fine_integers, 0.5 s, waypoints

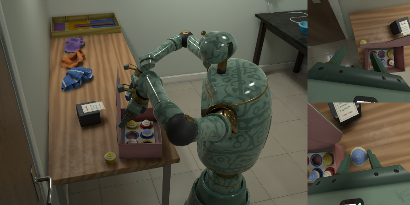R 547 -242 127, 44 16 -88, 34 -94 0, 50. L 459 221 304, 50 -2 -86, -3 -100 0, 74. Base. Camera 190 1231 1083, 12 -82 -56, -99 -16 1
54675,-24187,12664,-29262,-5170,-7242,5008,45857,22107,30425,30208,-504,8161,7353,0,0,0

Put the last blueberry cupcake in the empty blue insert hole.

49421,-8267,15073,-26800,-10511,-6664,4941,45849,22100,30441,30203,-479,8151,7353,0,-1,-3
